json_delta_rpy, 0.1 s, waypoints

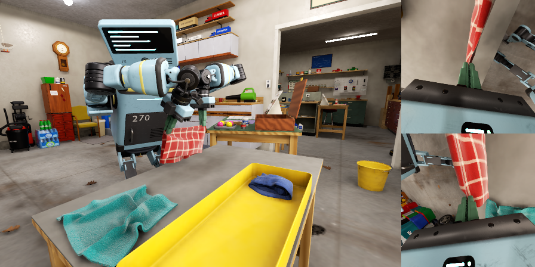R 517 -71 192, -49 -18 -85, 80 30 -52, 2. L 429 143 187, 2 0 -100, -94 -35 -2, 2. Base. Camera 1165 -348 302, -83 54 -18, 55 84 -2

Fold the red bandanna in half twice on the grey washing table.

{"right": {"position": {"x": -1.1, "y": -2.2, "z": -0.7}, "rotation": {"roll": -0.6, "pitch": 1.0, "yaw": 0.0}, "grip": 0.00}, "left": {"position": {"x": -2.5, "y": -1.3, "z": -2.1}, "rotation": {"roll": 0.3, "pitch": 0.0, "yaw": 0.0}, "grip": 0.00}, "base": {"forward": 0.0, "left": 0.1, "turn_left": 0.0}}
